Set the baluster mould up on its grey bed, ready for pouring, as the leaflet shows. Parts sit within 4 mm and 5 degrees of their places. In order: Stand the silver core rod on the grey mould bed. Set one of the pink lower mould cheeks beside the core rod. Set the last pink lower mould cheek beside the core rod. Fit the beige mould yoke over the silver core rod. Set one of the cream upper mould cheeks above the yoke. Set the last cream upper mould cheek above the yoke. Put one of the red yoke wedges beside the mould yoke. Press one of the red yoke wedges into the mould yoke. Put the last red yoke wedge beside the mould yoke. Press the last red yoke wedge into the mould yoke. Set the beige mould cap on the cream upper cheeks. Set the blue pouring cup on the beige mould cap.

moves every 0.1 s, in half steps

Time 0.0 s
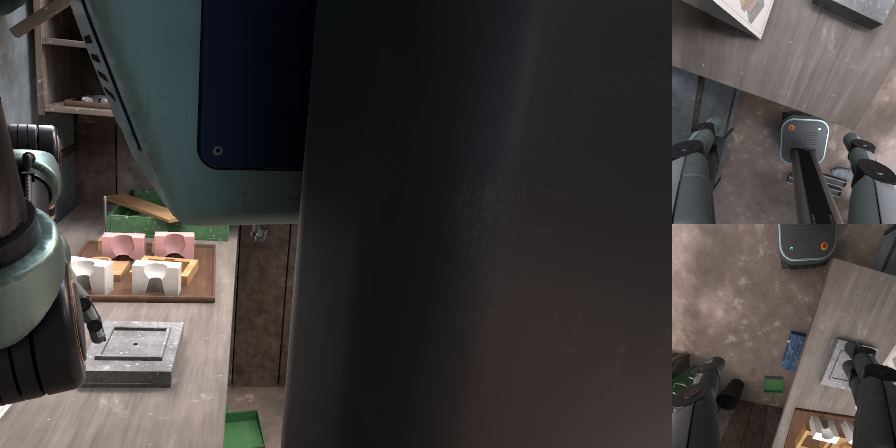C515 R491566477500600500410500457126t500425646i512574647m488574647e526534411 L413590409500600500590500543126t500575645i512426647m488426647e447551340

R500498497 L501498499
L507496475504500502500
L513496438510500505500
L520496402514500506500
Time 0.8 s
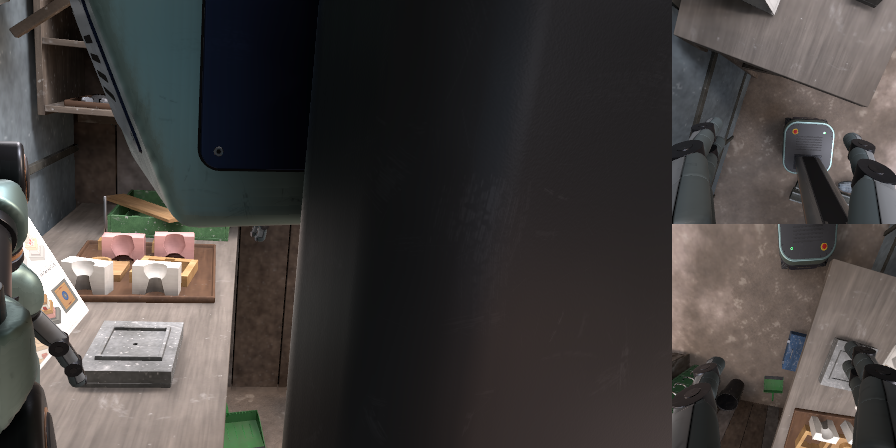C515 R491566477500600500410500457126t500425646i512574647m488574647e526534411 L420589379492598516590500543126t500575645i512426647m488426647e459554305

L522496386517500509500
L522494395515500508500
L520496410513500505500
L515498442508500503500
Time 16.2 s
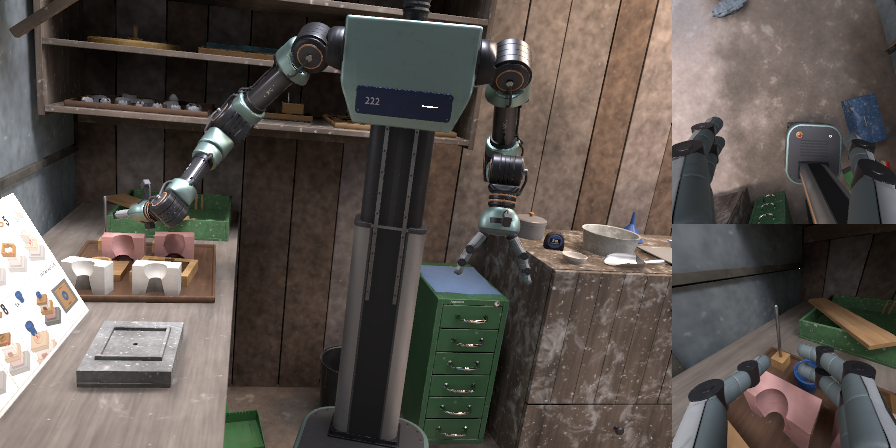C515 R365609627431526567570500572029t500476645i512523647m488523647e433542641 L598600546496595470401500515126t500575645i512426647m488426647e621552639

R463498551519478523500
R462500547519478523500
R462500538516480523500
R471500527512484519500
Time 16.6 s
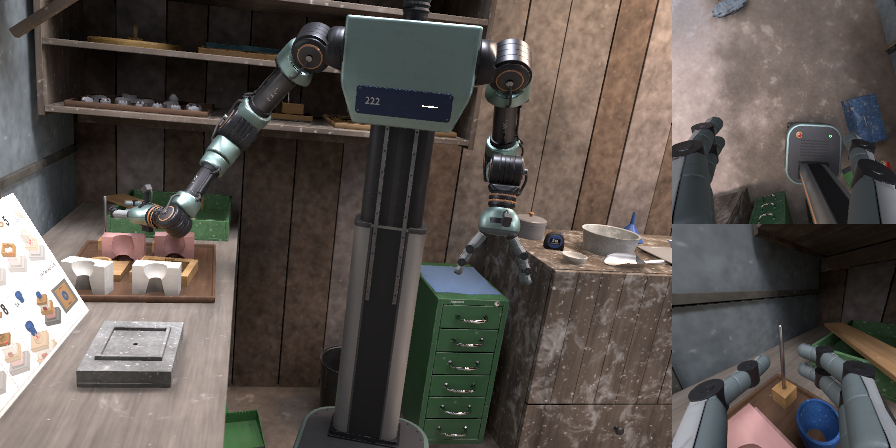C515 R357609636419506558558500581029t500476645i512523647m488523647e438546642 L598600546496595470401500515126t500575645i512426647m488426647e621552639

R483498514507490510500
hold
hold
hold
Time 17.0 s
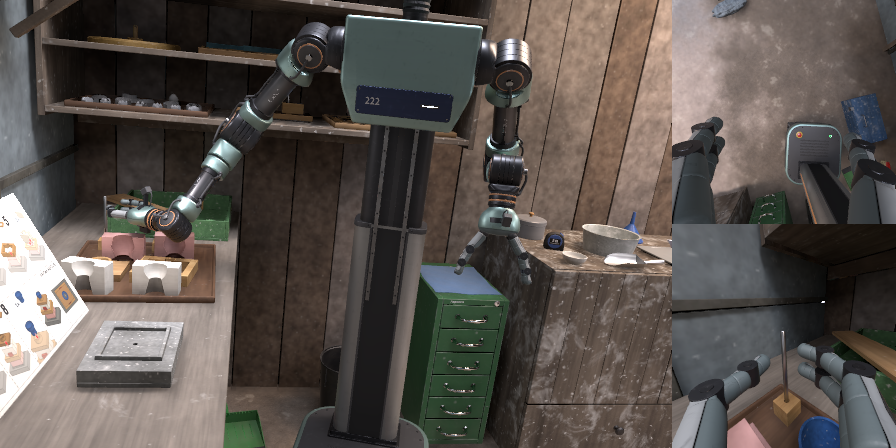C515 R354609638416500555555500584029t500476645i512523647m488523647e439547641 L598600546496595470401500515126t500575645i512426647m488426647e621552639

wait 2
R501496499
R503496497
hold
R503498500
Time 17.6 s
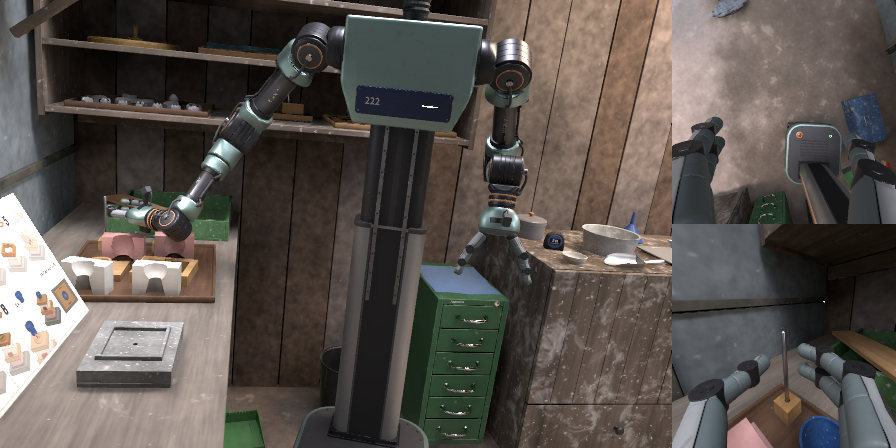C515 R354608637416500555555500584029t500476645i512523647m488523647e439547641 L598600546496595470401500515126t500575645i512426647m488426647e621552639

hold
R497498503
R483496511
R467494520
R459494527
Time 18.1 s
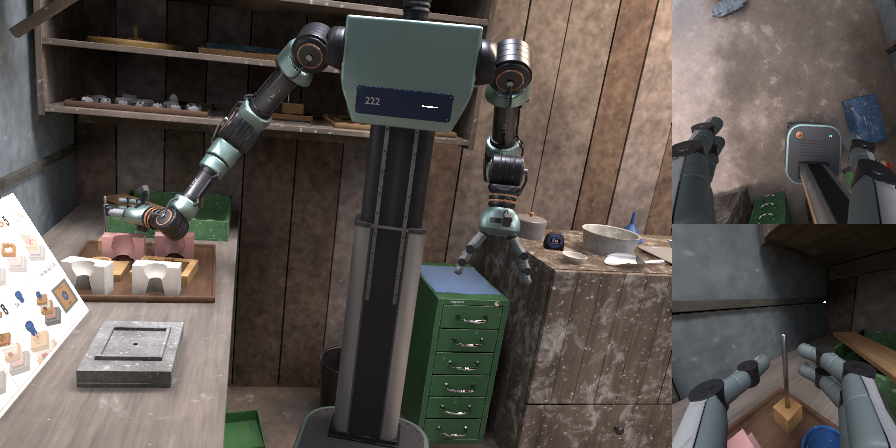C515 R351608640416500555555500584029t500476645i512523647m488523647e438546641 L598600546496595470401500515126t500575645i512426647m488426647e621552639

R461496528
R465498524
R477498516
R488498508
